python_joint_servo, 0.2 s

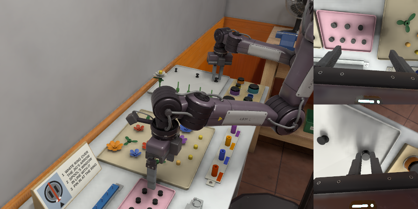R joints 0 4 3 96 30 -98 30, 440 -306 30, 0 -1 -100, -89 -45 0, 19. L joints 7 1 45 101 -14 -107 -31, 380 481 91, 0 0 -100, 0 -100 0, 110. Torso joints 793. Base. Camera 149 1059 662, 35 -79 -51, -90 -43 5
right.servo_j([0.004, 0.072, 0.060, 1.682, 0.528, -1.706, 0.516])
right.gripper.move(0.019)
left.servo_j([0.122, 0.019, 0.782, 1.758, -0.248, -1.867, -0.542])
left.gripper.move(0.110)
torso.move(0.793)
base.move(0.000, 0.000, 0.000)

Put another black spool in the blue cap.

right.servo_j([0.002, 0.084, 0.053, 1.703, 0.531, -1.728, 0.523])
right.gripper.move(0.015)
